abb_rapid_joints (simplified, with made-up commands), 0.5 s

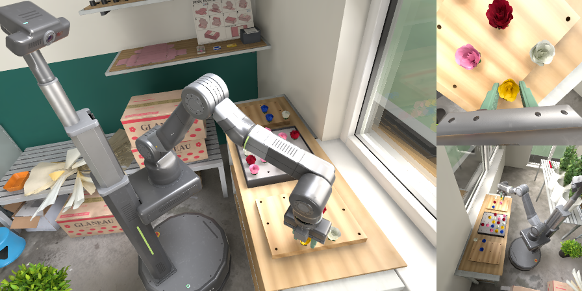R joints 73 55 51 7 74 -90, 216 -640 61, 11 4 -99, 26 -96 0, 39. Torso joints 456. Base. Camera -156 -852 751, 41 67 -62, 79 -60 -12
MoveAbsJ [72.9,55.5,50.9,7.1,73.6,-90.2], v10, fine, tool0;
g_MoveTo 38.7;
Set_torso [456.2];
Set_base [0.0,0.0,0.0];

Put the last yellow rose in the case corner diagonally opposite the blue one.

MoveAbsJ [69.1,48.9,49.9,7.0,80.4,-85.6], v200, fine, tool0;
g_MoveTo 35.9;
Set_base [0.0,0.1,0.0];
